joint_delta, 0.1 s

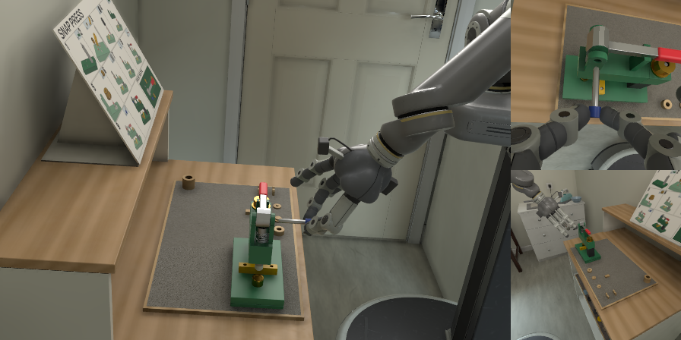R joints -107 51 -50 106 1 33 134, 405 476 950, 54 -6 -84, 15 -97 17, 9, tips 0 -18 176, 30 94 177, 0 14 178, -30 95 177. Torso joints 812. Camera 389 1464 1546, 11 -88 -46, -98 -17 7

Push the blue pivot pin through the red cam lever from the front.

R510503502493501503497491t500507497i500500500m500489496r500499500
